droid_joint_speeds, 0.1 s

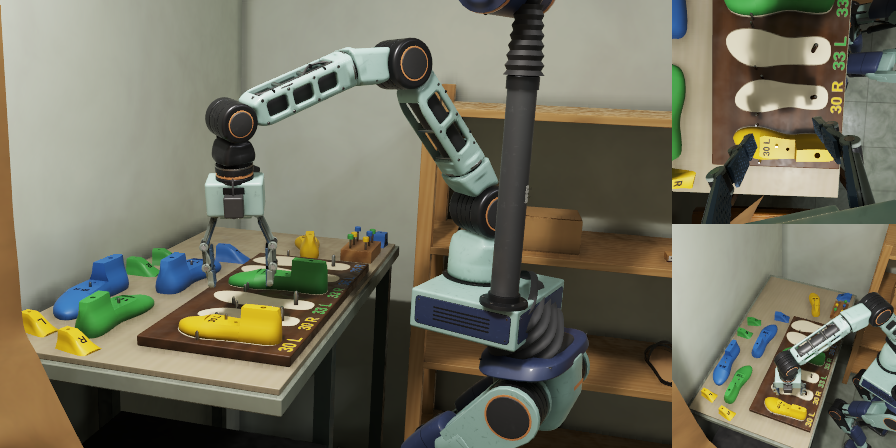R joints -61 33 6 79 -11 76 123, 282 464 131, 7 -16 -98, -80 -60 5, 88. Torso joints 244. Base. Camera -554 1397 507, 55 -81 -22, -82 -57 3

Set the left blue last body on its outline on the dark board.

[0.61, 0.06, 0.13, -0.10, 0.01, -0.07, -1.48, 0.36, 0.000, 0.000, 0.000, 0.00]
